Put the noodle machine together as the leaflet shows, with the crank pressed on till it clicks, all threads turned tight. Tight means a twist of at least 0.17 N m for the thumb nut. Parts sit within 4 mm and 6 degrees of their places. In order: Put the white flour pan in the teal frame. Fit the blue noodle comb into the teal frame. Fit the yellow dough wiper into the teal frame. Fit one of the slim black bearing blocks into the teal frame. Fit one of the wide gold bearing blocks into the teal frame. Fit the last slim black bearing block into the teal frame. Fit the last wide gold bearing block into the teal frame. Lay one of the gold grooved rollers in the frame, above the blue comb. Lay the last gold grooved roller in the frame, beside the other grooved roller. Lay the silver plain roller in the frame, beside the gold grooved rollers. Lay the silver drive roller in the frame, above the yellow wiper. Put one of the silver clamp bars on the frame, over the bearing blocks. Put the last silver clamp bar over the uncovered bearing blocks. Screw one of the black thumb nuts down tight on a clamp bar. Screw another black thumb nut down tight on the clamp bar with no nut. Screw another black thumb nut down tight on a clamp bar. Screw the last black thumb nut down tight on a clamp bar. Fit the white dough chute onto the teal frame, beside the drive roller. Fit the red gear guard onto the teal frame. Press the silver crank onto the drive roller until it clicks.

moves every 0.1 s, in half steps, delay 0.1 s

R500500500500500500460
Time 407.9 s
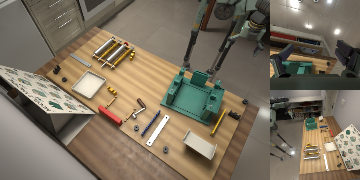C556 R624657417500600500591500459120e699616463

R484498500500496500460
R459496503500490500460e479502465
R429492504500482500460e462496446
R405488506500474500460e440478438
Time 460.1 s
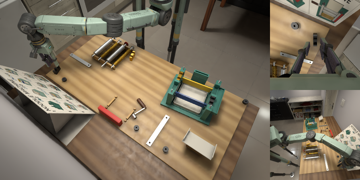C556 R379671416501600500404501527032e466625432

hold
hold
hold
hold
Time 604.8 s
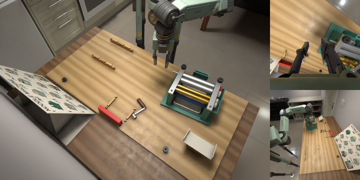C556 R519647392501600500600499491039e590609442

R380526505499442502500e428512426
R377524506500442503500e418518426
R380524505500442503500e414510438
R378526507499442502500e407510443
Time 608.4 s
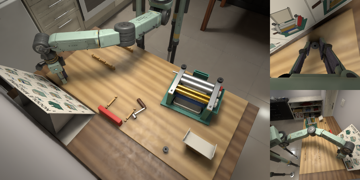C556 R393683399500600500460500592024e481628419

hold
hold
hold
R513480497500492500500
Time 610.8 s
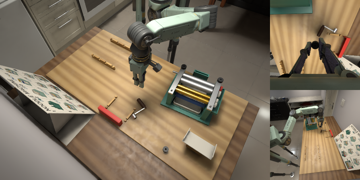C556 R502650368500600500455500411023e570611423

R610476469501434498500
R594484473501444498500
R576494479498454499500
R547510487498470499500
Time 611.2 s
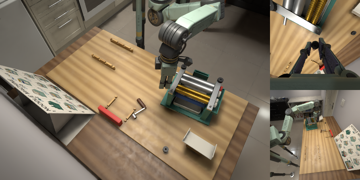C556 R525645361499600500503500400023e577607431

R523520493500486500500
hold
R501506498
hold
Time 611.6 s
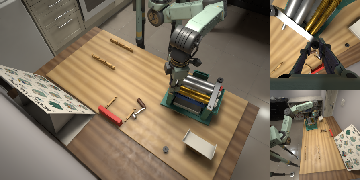C556 R532648359500600500517500401023e580608433

hold
hold
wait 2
R500504500500492500500
R500506500498482499500
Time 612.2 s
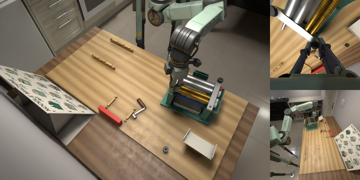C556 R532648359500600500517500402023e580608433

R500506500498476499500
R500506500500472500500
R500508500500464500500e500502500
R500510500500458500500e504512495
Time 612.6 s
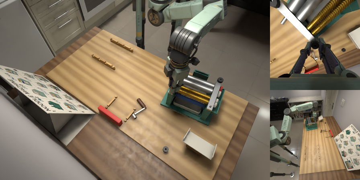C556 R532649359500600500536499407023e580607434

R500510500500460500500e506518492
R500508500500468500500e505512494
R500504500500482500500
hold
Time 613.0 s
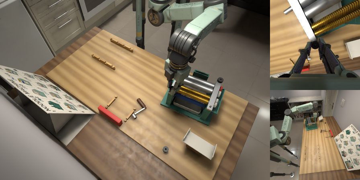C556 R532651359500600500559499419023e581609433

hold
R500502500500546500500
R500502500500592500500
R501502498500612500500
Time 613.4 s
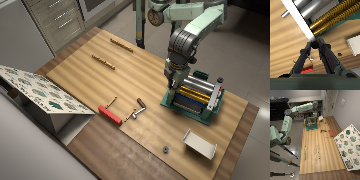C556 R532651359500600499540499408023e581610432

R501502498500612500500
R501502498500614500500
R501502498500614500500
R501502498500612500500
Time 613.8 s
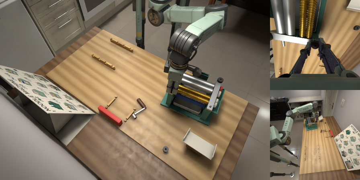C556 R532651359500600499458499409023e583616430

R500502497501612498500
R498502499501614498500
R498502499500612500500e498506496
R498502499500612500500
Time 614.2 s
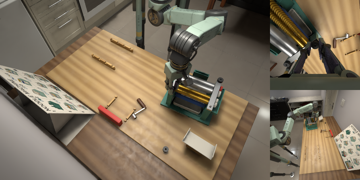C556 R532651359500600500405500470023e583620428

R498502499500614500500e498504496
R498502499500614500500e499492502
R498502499500610500500
R498502499500612500500
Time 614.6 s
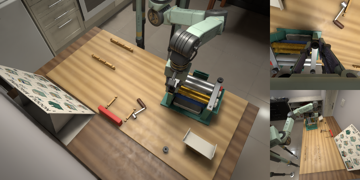C556 R532651359499600500414499551023e583620428

R497502500500612500500e499496502
R497502500500612500500
R497502500500614500500e500502500
R499502502500610500500e499490504
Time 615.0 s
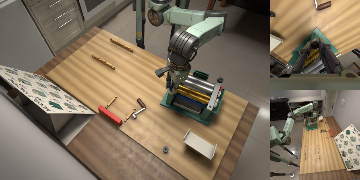C556 R532651359500600500471499596023e582621427

R499502502500612500500
R499502502500612500500
R499502502500614500500e502498501
R499502502500612500500
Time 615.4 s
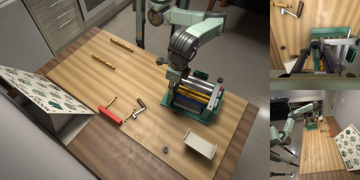C556 R532651359500600500561500579023e582621427

R499502502500610500500
R499502502500614500500e502496504
R502502501500614500500
R502502501500612500500
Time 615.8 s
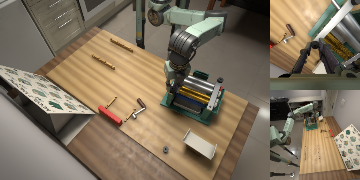C556 R532651359500600500600500508023e582621427

R500502500500604500500
R500502500500566500500
hold
hold
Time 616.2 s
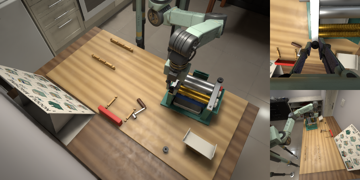C556 R532651359500600500586500450023e583623426

hold
R500502500500450500510e499484507
R500502500500400500507
R500502500500380500500
